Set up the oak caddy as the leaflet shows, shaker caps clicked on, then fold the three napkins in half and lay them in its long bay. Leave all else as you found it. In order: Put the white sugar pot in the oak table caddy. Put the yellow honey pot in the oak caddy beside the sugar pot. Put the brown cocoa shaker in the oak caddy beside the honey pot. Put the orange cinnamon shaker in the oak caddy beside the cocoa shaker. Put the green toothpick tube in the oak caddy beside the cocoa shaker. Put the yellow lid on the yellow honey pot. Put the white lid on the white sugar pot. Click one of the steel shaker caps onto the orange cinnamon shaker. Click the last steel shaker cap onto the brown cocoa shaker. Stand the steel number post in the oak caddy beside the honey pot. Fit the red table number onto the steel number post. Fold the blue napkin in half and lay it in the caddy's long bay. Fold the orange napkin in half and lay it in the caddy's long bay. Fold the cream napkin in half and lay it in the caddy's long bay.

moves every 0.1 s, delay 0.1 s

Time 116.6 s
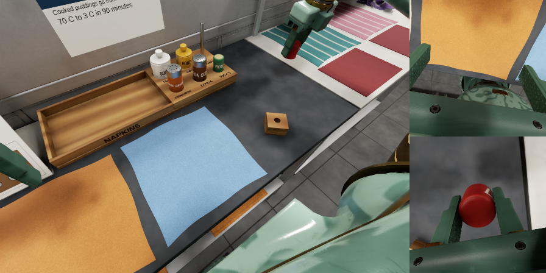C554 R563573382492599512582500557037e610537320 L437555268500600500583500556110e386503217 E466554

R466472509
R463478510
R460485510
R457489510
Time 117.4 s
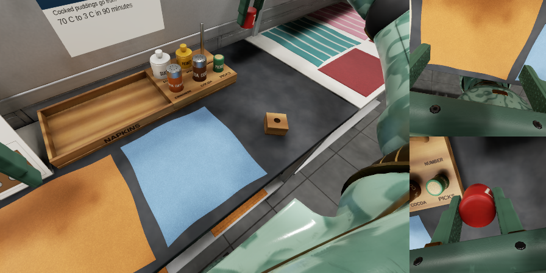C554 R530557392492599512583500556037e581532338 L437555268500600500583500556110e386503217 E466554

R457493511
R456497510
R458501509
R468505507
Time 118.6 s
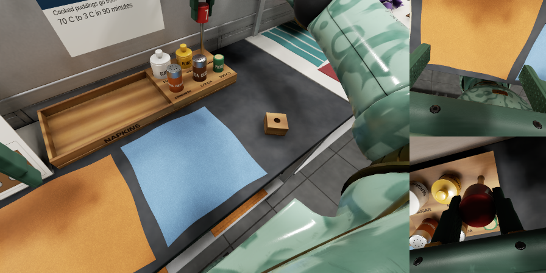C554 R501558399492599513583499556037e551530343 L437555268500600500583500556110e386503217 E466554

R501505499
R501504499
hold
hold
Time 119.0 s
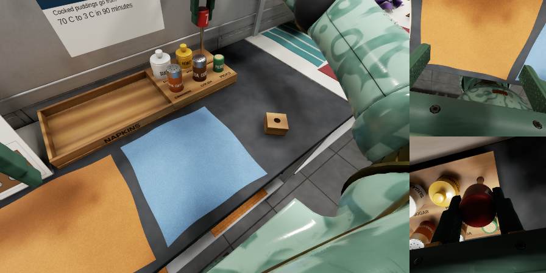C554 R501560399492599513583499556037e552531343 L437555268500600500583500556110e386503217 E466554

hold
R500502499
R500505500
R500507500
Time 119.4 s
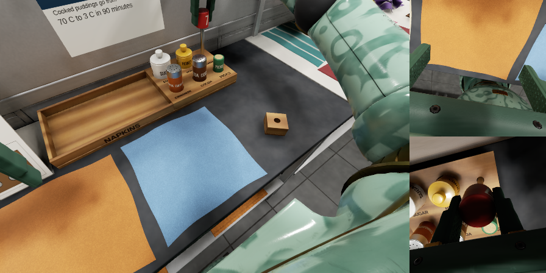C554 R501561399492599513583499556037e552531343 L437555268500600500583500556110e386503217 E466554

R500506499
R500503499
hold
hold
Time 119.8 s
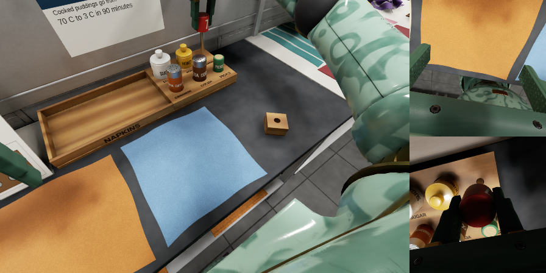C554 R501563400492599513583499556037e553533343 L437555268500600500583500556110e386503217 E466554

R500501499
R501502499
R501503500
R501503500
hold
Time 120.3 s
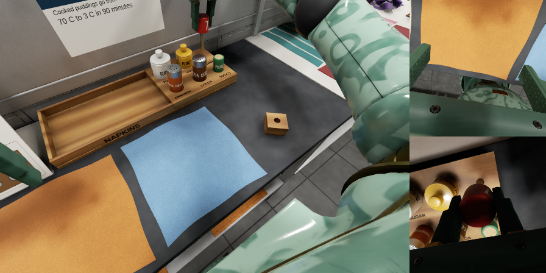C554 R501564400492599513582499557037e553533343 L437555268500600500583500556110e386503217 E466554

hold
R500503500
hold
R500503500500500500490
R501505500
R501506500
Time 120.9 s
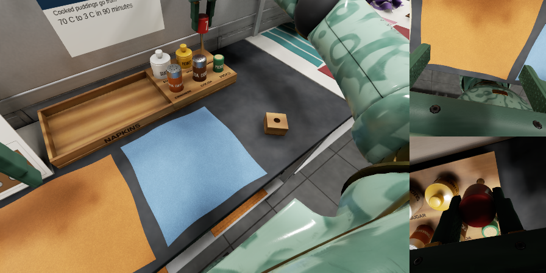C554 R501564400492599513582499557036e553533343 L437555268500600500583500556110e386503218 E466554

R501507501
R500509501499500499500
R500510501
R500511501
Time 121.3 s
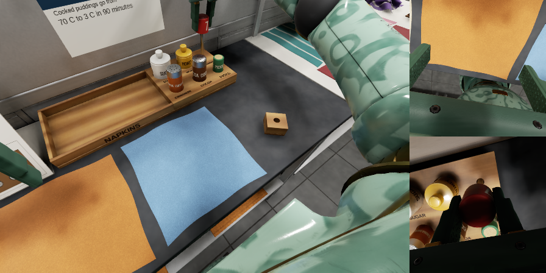C554 R501564400492599513582499557036e553534344 L437555268500600500583500556110e386503218 E466554

R501511501
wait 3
R501508501
R501505501
R500503501
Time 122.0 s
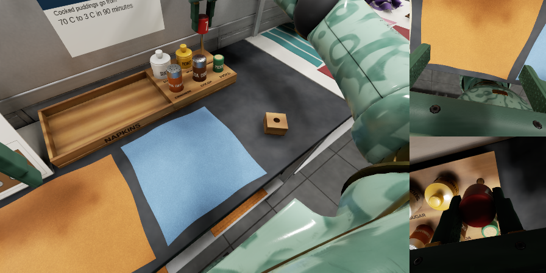C554 R501564400492599513582499557036e553534344 L437555268500600500583500556110e386503218 E466554

R500501500499500500505
R500500500
R501500500500500500521
hold
